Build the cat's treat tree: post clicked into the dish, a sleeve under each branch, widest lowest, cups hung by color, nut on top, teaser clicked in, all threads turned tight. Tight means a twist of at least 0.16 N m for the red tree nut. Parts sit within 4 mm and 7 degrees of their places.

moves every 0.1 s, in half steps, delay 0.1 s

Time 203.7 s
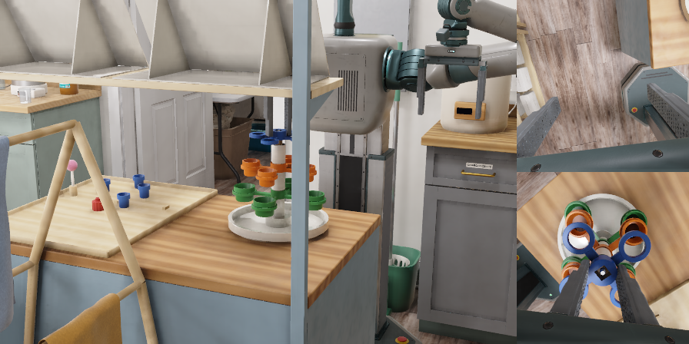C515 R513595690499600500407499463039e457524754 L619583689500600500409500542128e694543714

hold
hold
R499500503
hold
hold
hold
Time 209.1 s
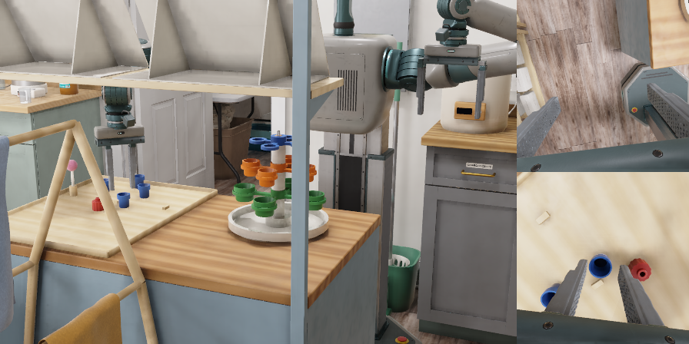C515 R405640729500600500407500463046e406557813 L618582689500600500409500542128e695543714

R506536508
R504534505
R502522504
R502512504
hold
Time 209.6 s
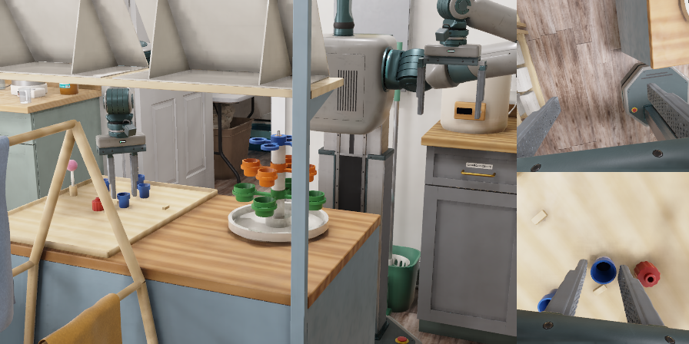C515 R406647730500600501407500464046e406559812 L618582689500600500409500542128e695543714

R501500502500500500460
R501498502500500500460
R501498502500500500465
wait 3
R501480502
R506458499
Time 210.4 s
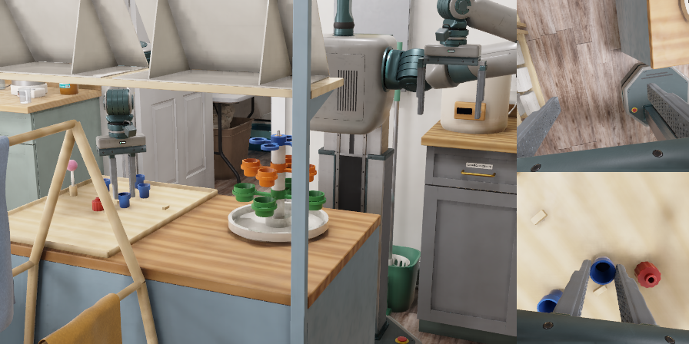C515 R406646730500600501407500464035e406558813 L618582689500600500409500542128e695543714

R527434493
R552422484500498500500
R578416475500496500500
R597416467e518454455
R608416462500496500500e523450447
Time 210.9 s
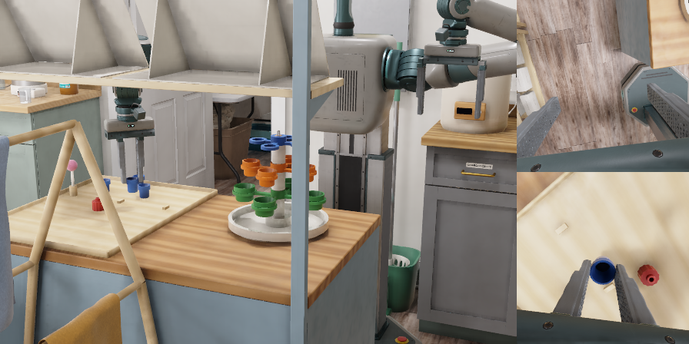C515 R416632726500600500407500463035e407552810 L618582689500600500409500542128e695543714

R612416462500496500500
R610418463500494500500
R611418465
R610418463502496499500
R612418462502496499500e542450432
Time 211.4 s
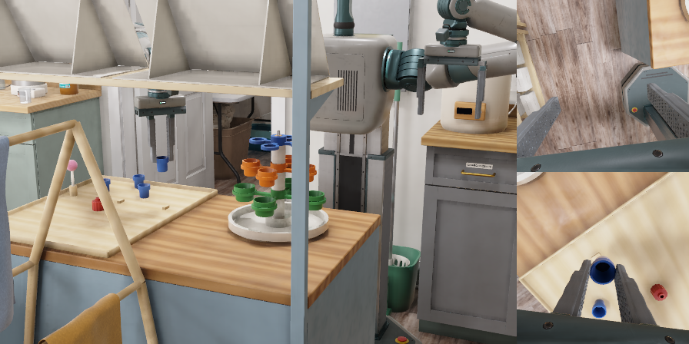C515 R439615717499600500408500460035e413542798 L618582689500600500409500542128e695543714

R612418462502494499500e550444428
R612418462
R612420462499496498500
R615422463499496498500
R614426461499494498500
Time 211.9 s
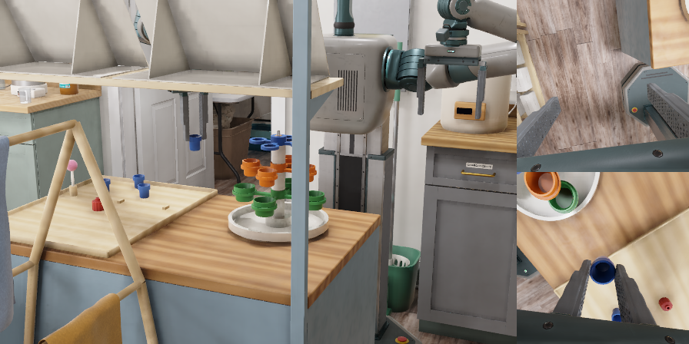C515 R463598709500600501410500457035e424531784 L619583689500600500409500542128e695543714

R618430460
R620438461500496500500
R624444459500496500500e586458426
R622456460500494500500
R612468462
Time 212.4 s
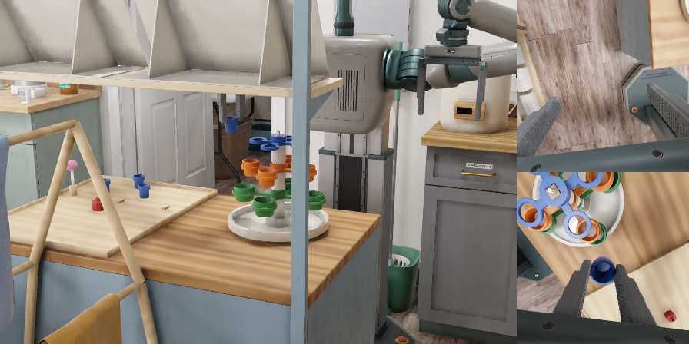C515 R488586699500600502411500454035e440522769 L619583689500600500409500542128e695543714

R586486472
R556504482499498498500
R528512494
R511514500
R503512501
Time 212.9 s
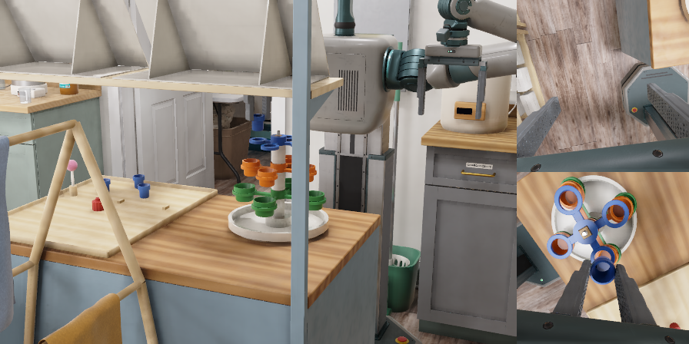C515 R500586695500600501412501452035e448521762 L619583689500600500409500542128e694543714

R501510502
hold
hold
hold
R498500505
hold
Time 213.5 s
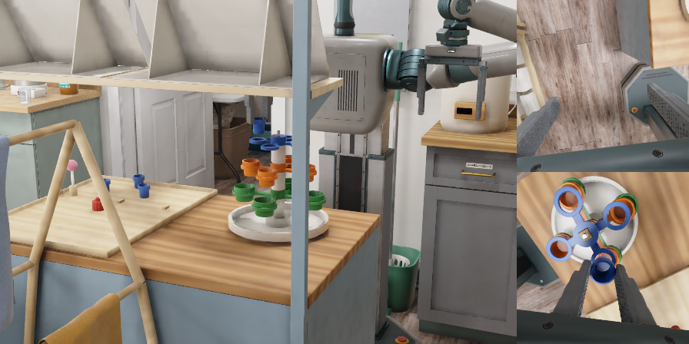C515 R500587695500600501412501452035e448522762 L619583689500600500409500542128e695543714

hold
R499506503498500501500
R497516503496500502500
R497524503
R497528503
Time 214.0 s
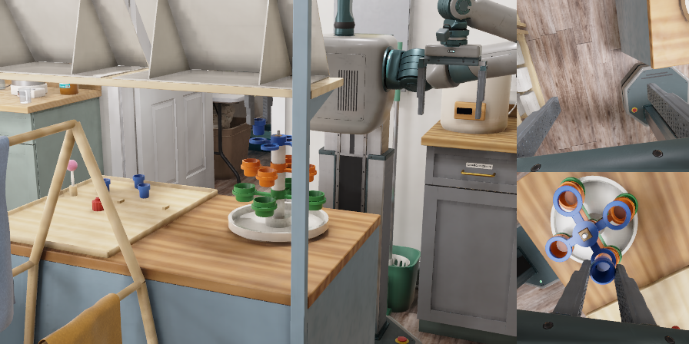C515 R500589695499600500412500452035e447523762 L619583689500600500409500542128e695543714

R499532503
R499534503
R499532503
R499526503
R499518503
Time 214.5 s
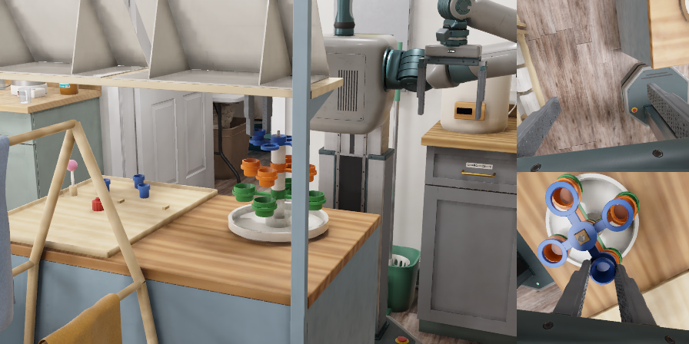C515 R500595695499600500412499452035e446526761 L619583689500600500409500542128e695543714

hold
hold
hold
hold
hold
R497498503
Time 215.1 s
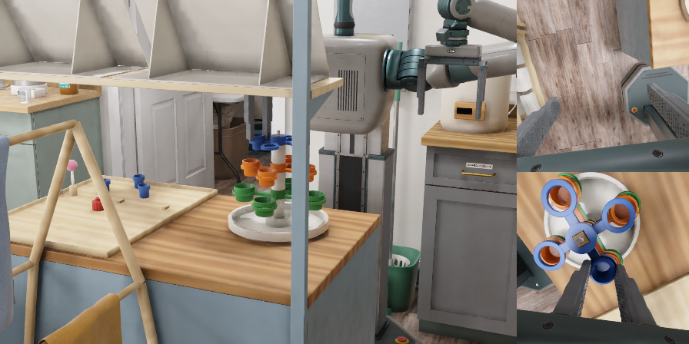C515 R500598695499600500412499452035e446527761 L619583689500600500409500542128e695543714

R496498506
hold
hold
R499498503
hold
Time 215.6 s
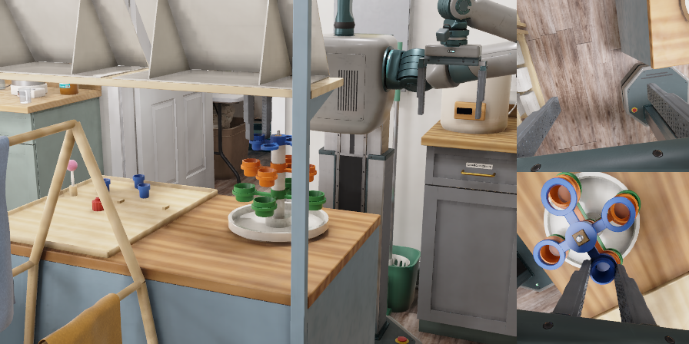C515 R500598695499600500412499452035e445527761 L619583689500600500409500542128e695543714

hold
R499500503501500502511
hold
hold
hold
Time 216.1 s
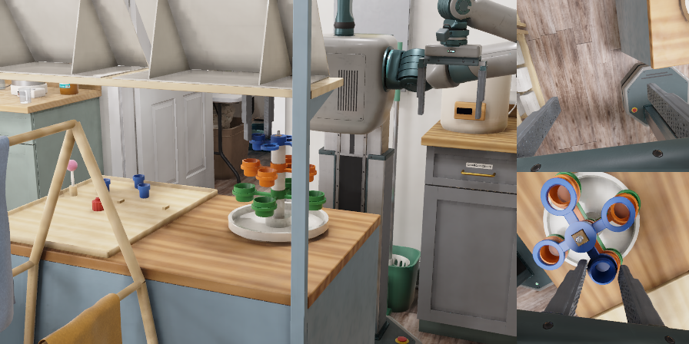C515 R500598695499600500412499452046e446527761 L619583689500600500409500542128e695543714

R500488504
R498470505
R492458517
R484458538e482474529
R467474564
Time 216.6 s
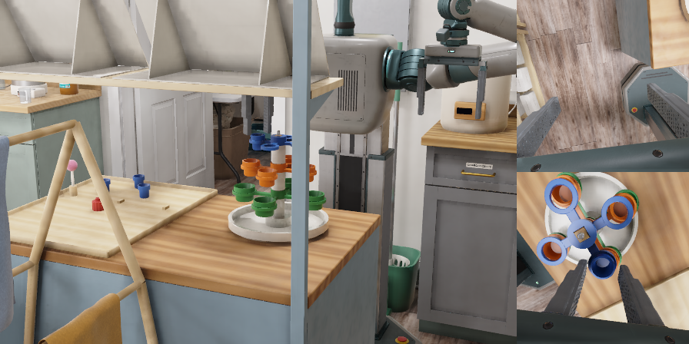C515 R499593696499600500412499452046e446525761 L619583689500600500409500542128e695543714

R448494590
R430514605499500498500
R415532606
R408544599
R401554589e421538593
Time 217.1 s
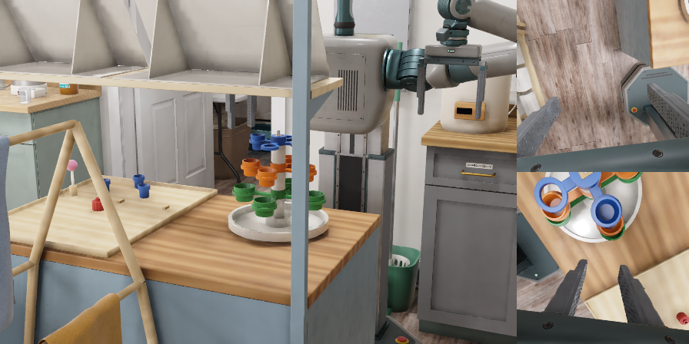C515 R487595714499600499412499452046e432524776 L618582689500600500409500542128e695543714

R396560578
R392564569
R390568563
R390570559
R390572559e451554589
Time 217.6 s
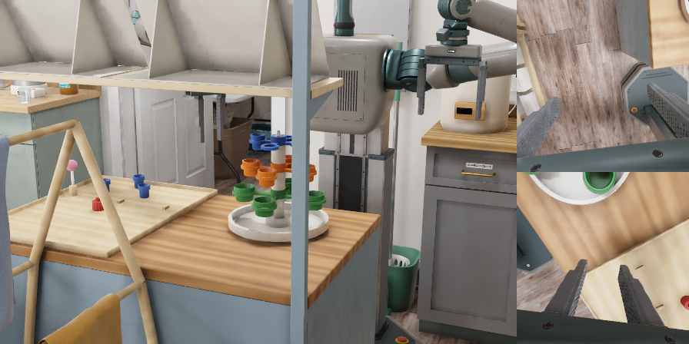C515 R465608729500600499412499452046e416534796 L619583689500600500409500542128e695543714

R390572559
R389570557
R389572557500498500500
R389572557
R389572557e479546583
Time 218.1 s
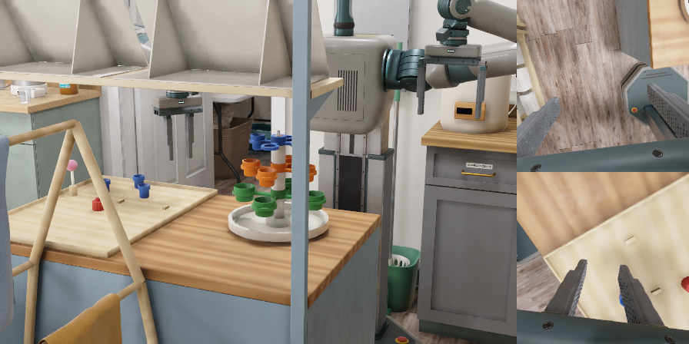C515 R440625742500600500413500451046e406548820 L618582689500600500409500542128e695543714

R391570556
R393568555
R406560550
R425548539
R450532526
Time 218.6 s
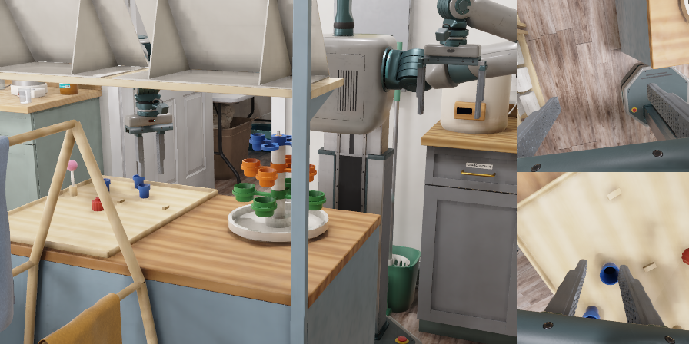C515 R420637751501600500413500451046e404555833 L618582689500600500409500542128e695543714

hold
R490504507
hold
hold
hold
hold
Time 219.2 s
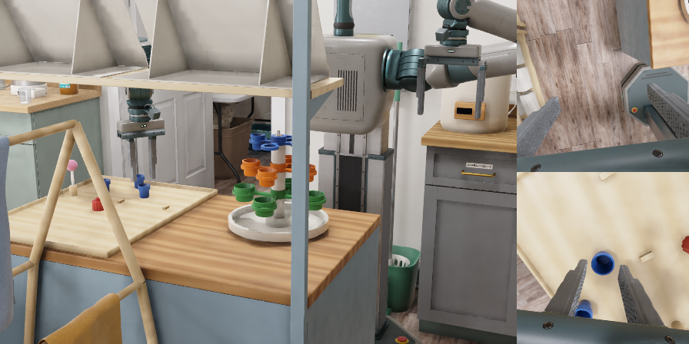C515 R416640754500600500413500451046e403557837 L618582689500600500409500542128e695543714

hold
R503498501
R504498500
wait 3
R502512499
R502528499
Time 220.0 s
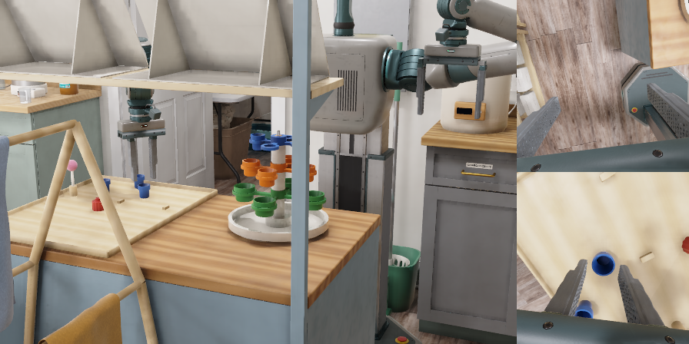C515 R416640753500600500413500451046e403557837 L618582689500600500409500542128e695543714

R500536500500502500500
R500534500
R500522500
hold
hold
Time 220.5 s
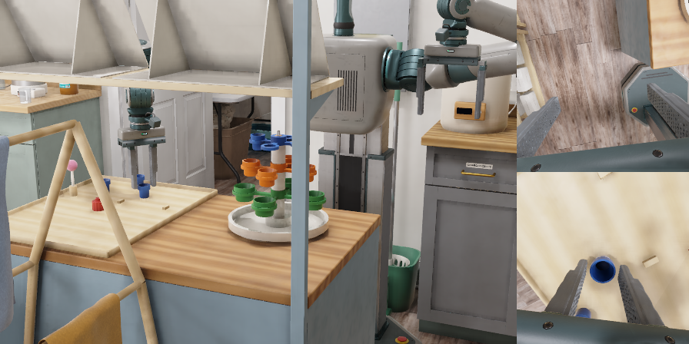C515 R416646753500600500412500452046e403559835 L618582689500600500409500542128e695543714

R501500502500500500460
R501498502500500500460
R501498502500500500464
hold
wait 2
R506482499e501486493
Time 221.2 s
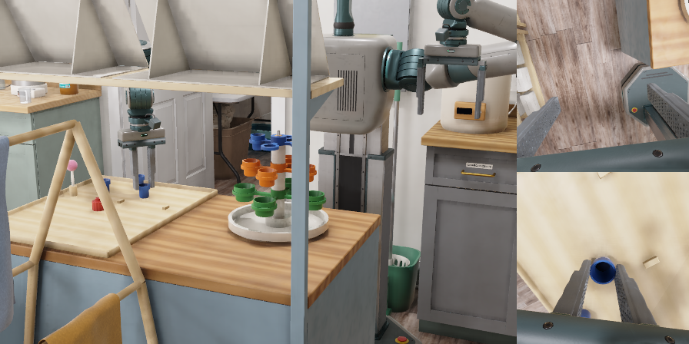C515 R416647753500600500412500452036e403560835 L618582689500600500409500542128e695543714

R515466494
R539446479
R563436464
R583426451
R595420443
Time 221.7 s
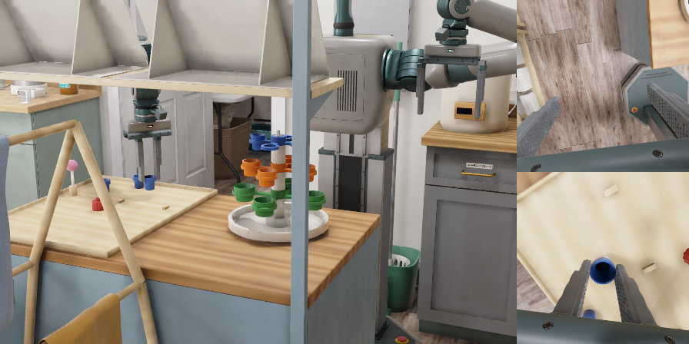C515 R424637748500600500412500452036e404555829 L618582689500600500409500542128e694543714

R598416440e517452414
R601416441e524444409
R599416442
R599416442
R599416442
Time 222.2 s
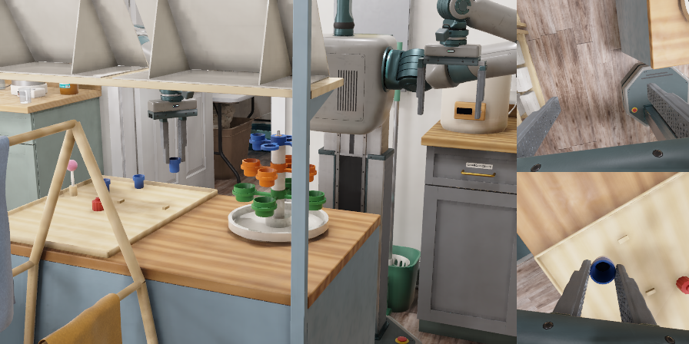C515 R443622736499600500412499452036e407546815 L618583689500600500409500542128e695543714

R601416441
R601416441
R601416441e555442411
R599416442e560440413
R599416442e566442415
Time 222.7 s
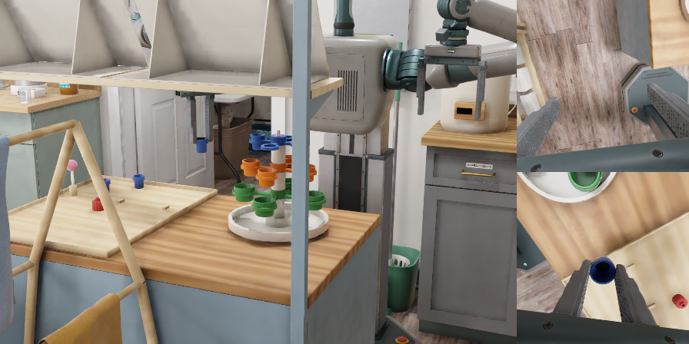C515 R465603722500600500412500452036e418532793 L618583689500600500409500542128e695543714

R599418442e569446418
R601418441e576448419
R601422441e581452419
R605424439e588454421
R607434436e593460418
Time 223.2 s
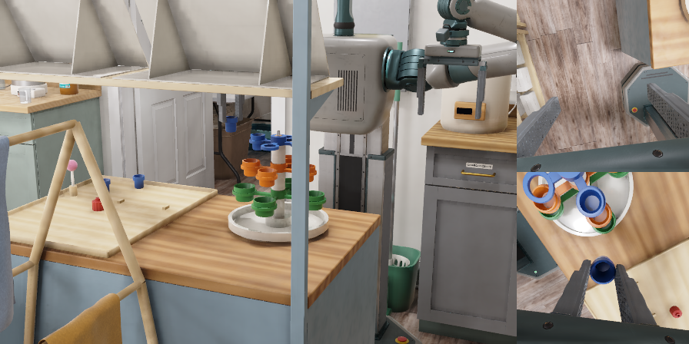C515 R484588710500600500412500452036e431523779 L619583689500600500409500542128e695543714

R609442435e598466420
R613452434e605474420
R614462431e610482422
R616474430
R614488431
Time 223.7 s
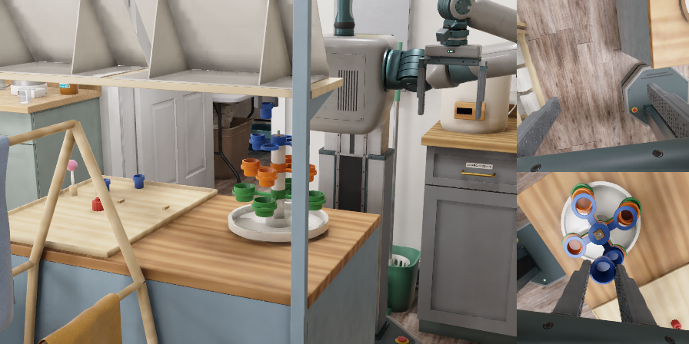C515 R507577695500600501412500452036e451515763 L619583689500600500409500542128e695543714

R601516441
R580540454
R551550471
R525546487
R507534497
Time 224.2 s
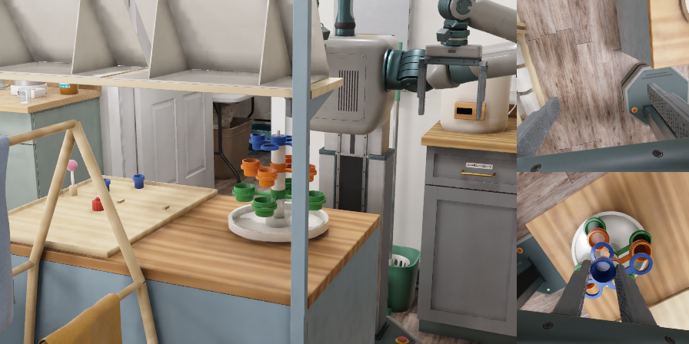C515 R525583684499600500412500452036e470519749 L619583689500600500409500542128e694543714

R501522502
R499514503
R500510504
hold
R499502503
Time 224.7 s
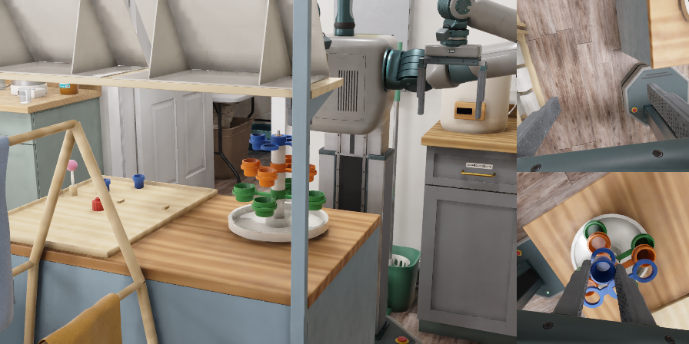C515 R526587684500600500412500452035e469521749 L619583689500600500409500542128e694543714

hold
hold
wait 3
R498498505
R496498506
hold
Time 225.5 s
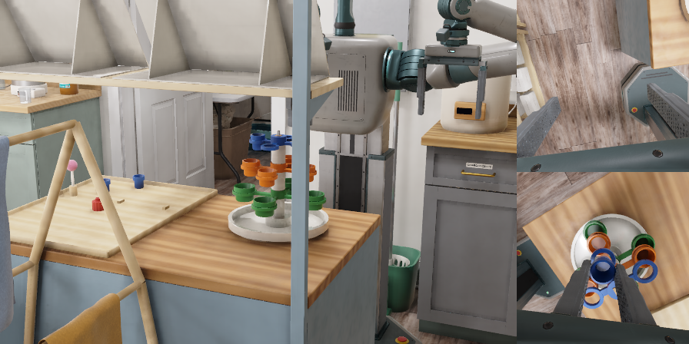C515 R526587684500600500412500452035e469521748 L619583689500600500409500542128e694543714

hold
hold
hold
R499508503
R501516502
R501524502
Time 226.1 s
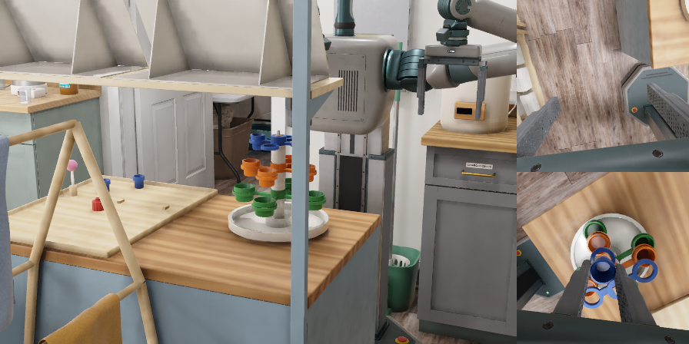C515 R525588684500600500412500452035e469521749 L619583689500600500409500542128e694543714

R499528503
R500532504
R500534504
R500532504
R500528504
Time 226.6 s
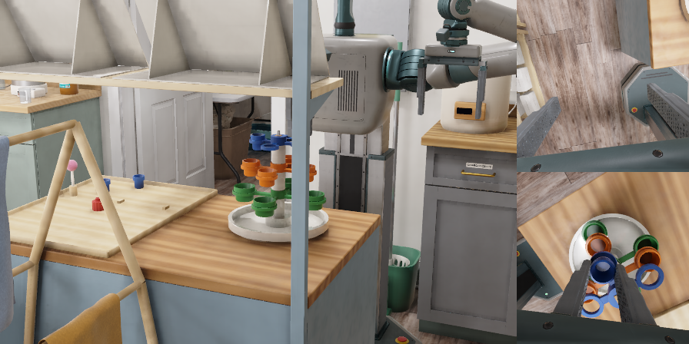C515 R526595684500600500412500452035e468525747 L619583689500600500409500542128e694543714

hold
hold
hold
hold
R499500503500500500511
hold
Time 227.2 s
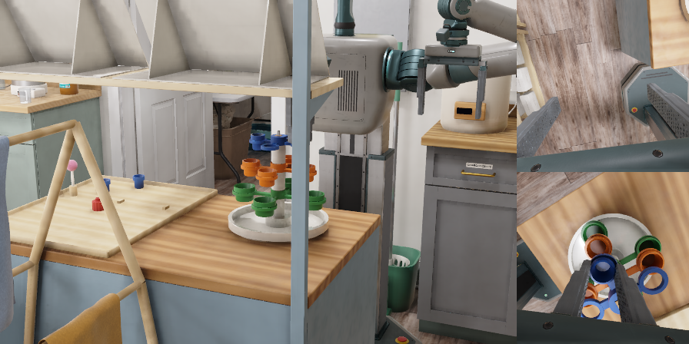C515 R526597684500600500412500452035e468526747 L619583689500600500409500542128e694543714

hold
hold
R500486504
R500468504
R491444510
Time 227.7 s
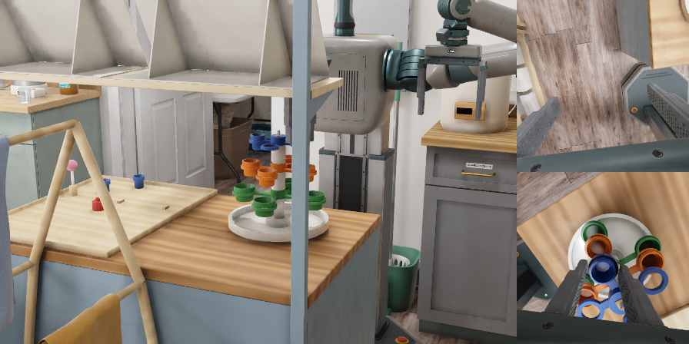C515 R526597684500600500412500452046e468526747 L619583689500600500409500542128e694543714

R478424520e492460523
R455422537500502500500e467456538
R428438560500504500500e436464554
R403462579500506500500e409476568
R390482587500506500500e396488578
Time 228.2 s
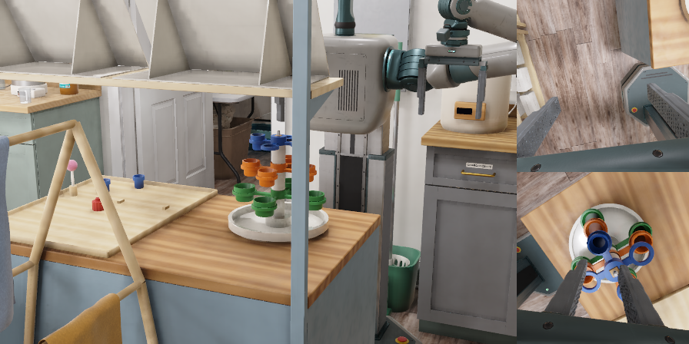C515 R516583692500600499411499454046e459517756 L619583689500600500409500542128e694543714

R387498591502508499500e394498583
R387512592502508499500
R391526591502508499500
R393538590502506499500
R394548587503506501500
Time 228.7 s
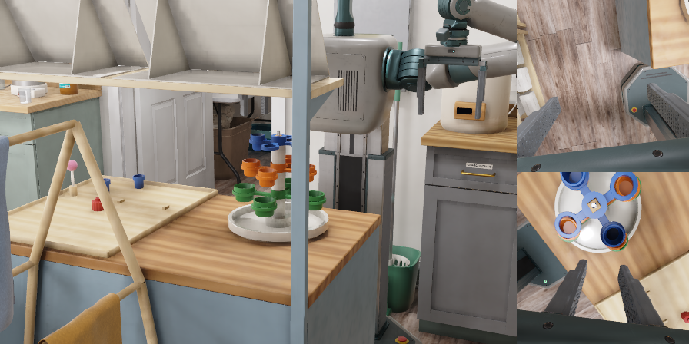C515 R493586710500600499409500458046e436519775 L619583689500600500409500542128e695543714

R394556587503506501500
R398560586501506502500e420542591
R400562585500506500500e424544596
R399562583500506500500e431546597
R399564583502506499500e435552600
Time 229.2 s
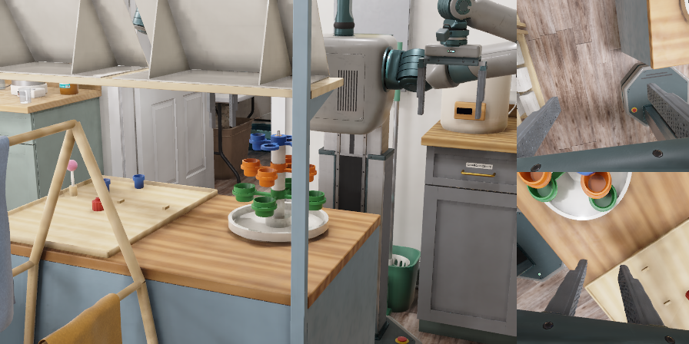C515 R474597726500600499408500462046e422526791 L619583689500600500409500542128e695543714

R399566583502506499500
R399566583500508500500
R399566583
R401564584501506502500
R401564584503506501500e469554609
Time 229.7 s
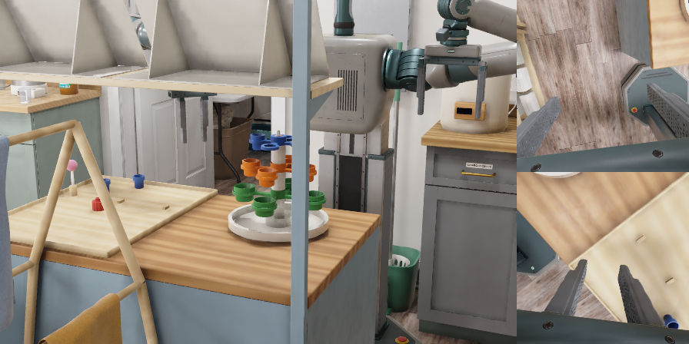C515 R453611743501600499406500466046e409538814 L618582689500600500409500542128e695543714

R401564582503508501500
R401564582
R401564582500506500500
R401564582500506500500
R399564583501508502500
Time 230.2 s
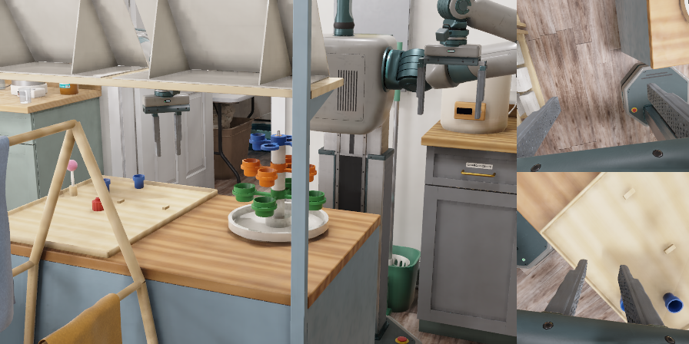C515 R430626761501600500404501471046e404553843 L618582689500600500409500542128e695543714

R401564582
R404562581501506502500
R417554571
R433542557498506501500
R456528539
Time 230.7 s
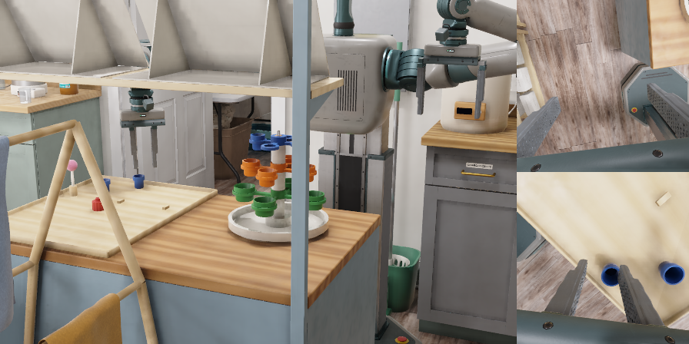C515 R412638775501600500403501474046e405561859 L618582689500600500409500542128e695543714

R476514521
R492504508501500502500
hold
hold
hold
